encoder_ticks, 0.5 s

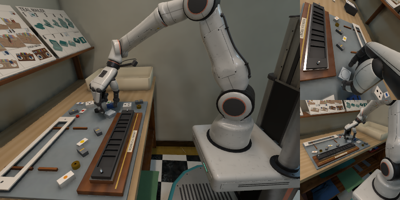R joints 32 19 99 21 74 -121, 585 -171 59, 0 0 -100, 66 75 0, 33, tips 21 29 176, 22 104 178, 9 62 106, -14 57 94, -30 55 85. Torso joints 362. Base. Camera 371 519 429, 1 -90 -45, -100 2 -6
2415,2263,3169,2288,2891,669,33,21,29,176,22,104,178,9,62,106,-14,57,94,-30,55,85,362,0,0,2048

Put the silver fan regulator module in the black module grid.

2414,2278,3191,2318,2856,642,32,21,29,176,22,104,178,9,62,106,-14,58,93,-29,55,85,362,0,0,2048
